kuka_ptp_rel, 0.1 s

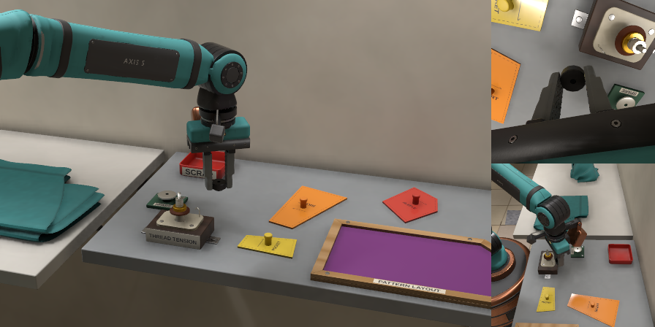R joints 37 0 106 0 74 -67, 530 -357 99, 0 0 -100, -49 87 0, 27. Camera -817 -780 758, 88 24 -40, 27 -96 0

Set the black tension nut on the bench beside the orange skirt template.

PTP_REL {A1 0.23, A2 1.09, A3 -0.32, A4 0.02, A5 -0.61, A6 11.68}
GRIP(21.3)
